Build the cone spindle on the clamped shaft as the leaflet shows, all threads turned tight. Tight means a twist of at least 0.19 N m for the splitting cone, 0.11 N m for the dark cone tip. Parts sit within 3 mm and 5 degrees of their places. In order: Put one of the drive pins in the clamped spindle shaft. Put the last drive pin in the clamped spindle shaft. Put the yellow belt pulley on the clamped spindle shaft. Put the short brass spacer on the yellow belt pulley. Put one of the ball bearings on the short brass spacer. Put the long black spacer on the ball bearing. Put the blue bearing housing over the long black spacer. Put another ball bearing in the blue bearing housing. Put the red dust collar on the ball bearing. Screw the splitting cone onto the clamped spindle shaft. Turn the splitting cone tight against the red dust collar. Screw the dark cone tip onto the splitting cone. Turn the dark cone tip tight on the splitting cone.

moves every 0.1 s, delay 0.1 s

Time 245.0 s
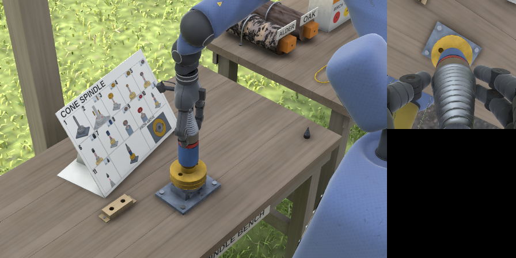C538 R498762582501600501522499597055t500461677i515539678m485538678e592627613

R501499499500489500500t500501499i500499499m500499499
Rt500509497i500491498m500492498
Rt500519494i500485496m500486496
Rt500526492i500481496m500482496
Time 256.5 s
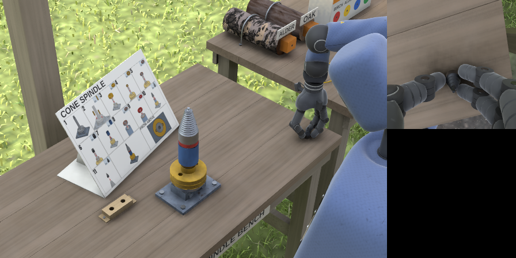C538 R599816651500600500589500545016t500480676i515518677m485519678e700700630

Rt500512495i500491497m500490497
hold
hold
Ri500493498
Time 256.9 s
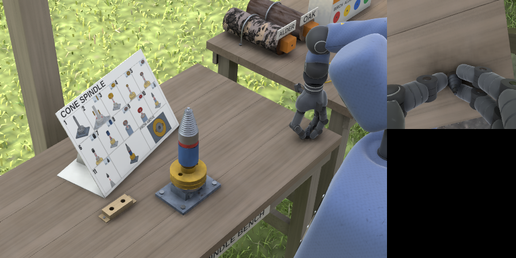C538 R599817651500600500589500545010t500483675i515516676m485516677e700701630

hold
hold
R499488498500499500500
R496476496500497500500
R487465490500492500500
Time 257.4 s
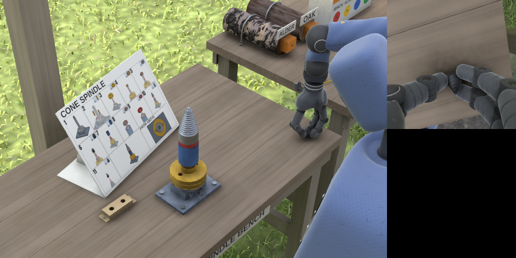C538 R598813650500600500588500547009t500484675i515516677m485516677e700700630

R478460484500488500500
R470457480500486500500
R467458477500486500500
R464460475500486500500
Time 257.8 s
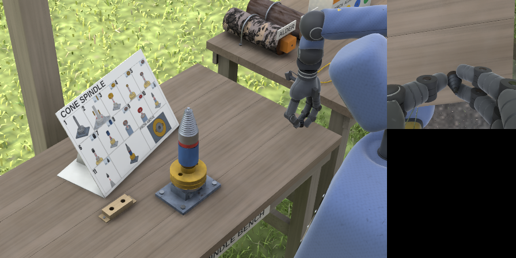C538 R589798644500600500580500560009t500484675i515516677m485516677e695695632

R464462474499485499500
R462463474499485500500
R462464474499486500500e465467506
R462464474499485500500e463461503
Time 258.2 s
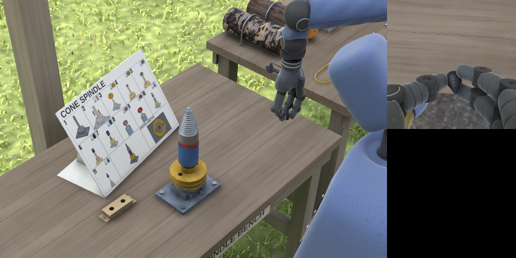C538 R571781632500600500563500577009t500484675i515516677m485516677e677679636

R461465473499485500500e462455499
R462466473499486500500e462454495
R461466473500486501500e463460494
R460466472500485501500e463467495
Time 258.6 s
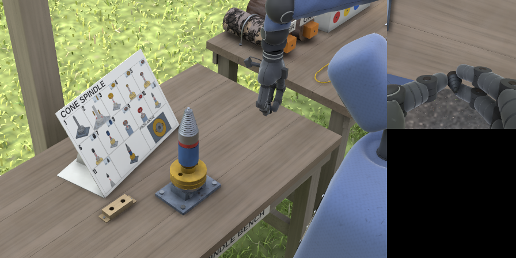C538 R557769622501600500548500588009t500484675i515516677m485516677e664664636

R461467472499485501500e463473495
R460467473499485500500e462474494
R460468472499486500500t500509497i500492497m500492497e462472491
R459469471500486501500e461461482
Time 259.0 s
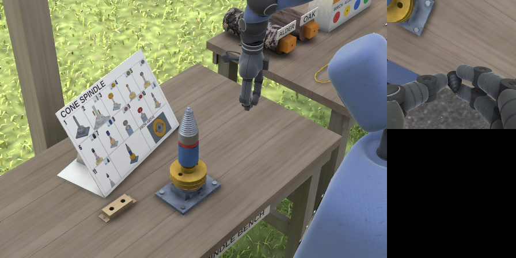C538 R541756611501600500527500596009t500484675i515516677m485516677e647649633

R459469471500486501500e463461479
R460470471500485500500e462470481
R459471471499485500500e462478484
R458472471499485501500e462480484
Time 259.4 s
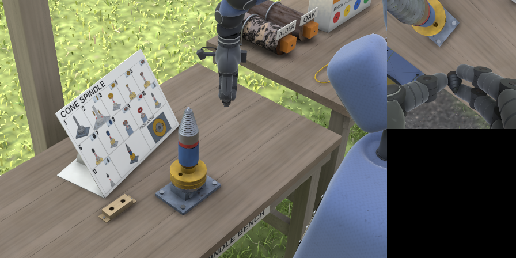C538 R521742597501600500504500600009t500484675i515516677m485516677e625631622

R458474471499486501500e462482484
R459478471500487501500e462485484
R463484473500488501500e464489485
R472493480500490501500e473496490
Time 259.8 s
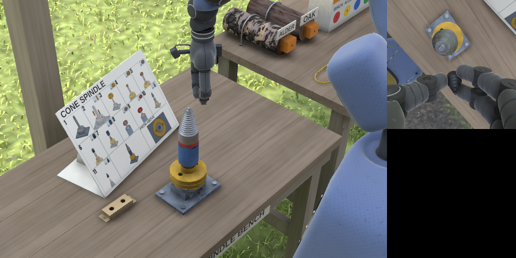C538 R506734587500600500486500599009t500484675i515516677m485516677e612624616

R483501487500493500500e482501497
R493504493e491504501
R498501497e498503502
R500499498499500501500e502503503
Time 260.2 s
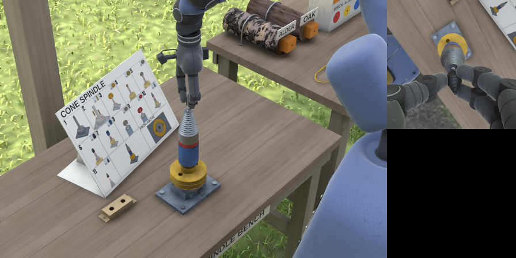C538 R499735583501600500478500598009t500484675i515516677m485516677e603623613

hold
hold
R499502498501500500500
R497505497503500500500
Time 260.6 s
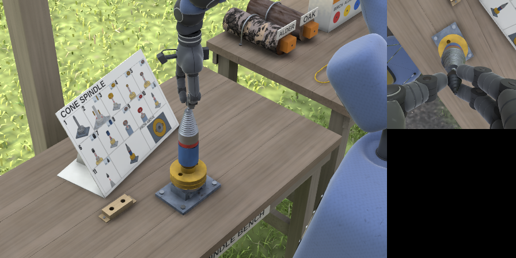C538 R499734583500600499478500597009t500484675i515516677m485516677e603623613

R497506497
R498505498
R500504498
R501504498
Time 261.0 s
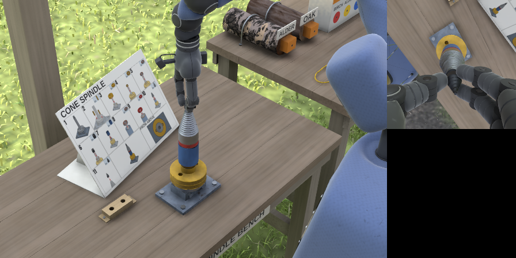C538 R498737582500600502478498597009t500483675i515516677m485516677e601623613

hold
hold
R500499498
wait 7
R500500499501512500500t500513495i500491497m500490496
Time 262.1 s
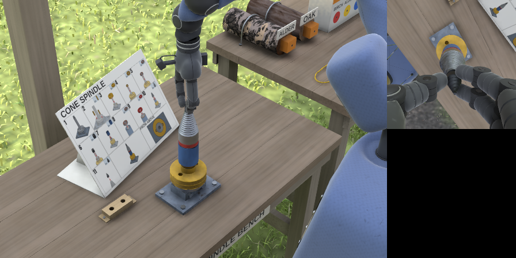C538 R498738582500600502478498597009t500483675i515515676m485515677e601624613

R499501499501524500500t500518492i500487495m500485494
R499501499500535500500t500519492i500486495
R498501500500542500500m500484494e495509506
R498501500501546500500e495503501
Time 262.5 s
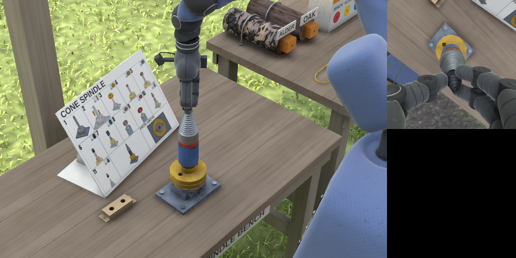C538 R498738582501600502523498597008t500484675i515514676m485515677e599626615

R498501500501546499500e496495495
R498501500500546500500
R498501500500546500500e498506504
R499501501500546500500
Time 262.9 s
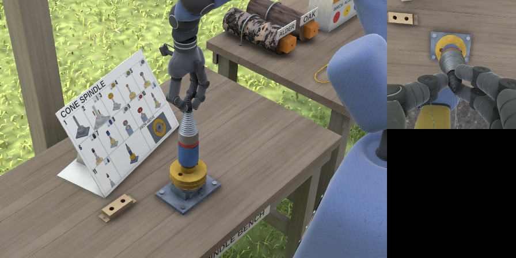C538 R498738582502600501578498563007t500485675i515514676m485515677e598626614

R499501501501546499500e499498498
R499501501501546499500e500496497
R499501501501546500500
R500501501501546500500e502511510
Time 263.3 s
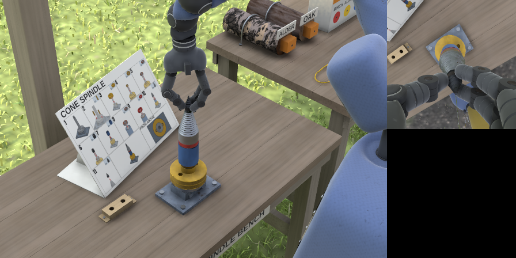C538 R497738583503600500599497510007t500485675i515514676m485515677e598625613

R500501501501546500500e502508507
R500501501501546500500e503498499
R501501501501546500500e505499501
R501501500501546500500
